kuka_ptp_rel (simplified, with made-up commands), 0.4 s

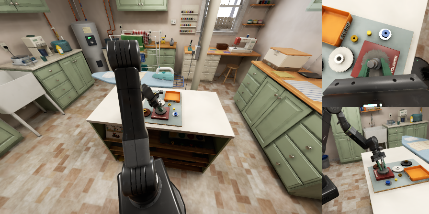R joints 11 43 98 -45 44 -63, 512 -251 72, -4 -49 -87, -100 8 0, 31. Torso joints 481. Camera -90 -30 669, 70 -26 -67, -35 -94 0

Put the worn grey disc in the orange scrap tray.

PTP_REL {A1 -0.20, A2 -3.17, A3 -1.25, A4 2.97, A5 3.31, A6 -4.05}
GRIP(1.2)
